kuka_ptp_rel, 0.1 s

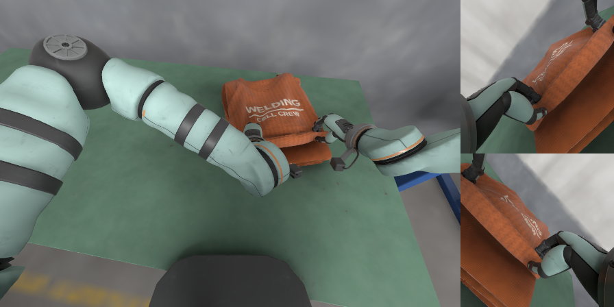R joints 109 91 -120 138 23 -53 117, 492 -247 79, 31 6 -95, 93 19 31, 6, tips 14 32 103, 18 51 105, 3 51 105. L joints 110 23 -95 116 81 -120 165, 463 -57 79, 31 1 -95, -95 -4 -31, 5, tips 14 -32 103, 18 -49 105, 3 -51 104. Torso joints 170. Base. Head 0 45. Camera 185 -1 470, 53 0 -85, 0 -100 0

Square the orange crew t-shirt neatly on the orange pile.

R: PTP_REL {A1 0.15, A2 0.15, A3 0.04, A4 0.25, A5 0.28, A6 -0.16, A7 -0.15}
R: GRIP(0.0)
L: PTP_REL {A1 0.20, A2 0.05, A3 0.08, A4 0.20, A5 0.31, A6 -0.17, A7 0.18}
L: GRIP(0.0)
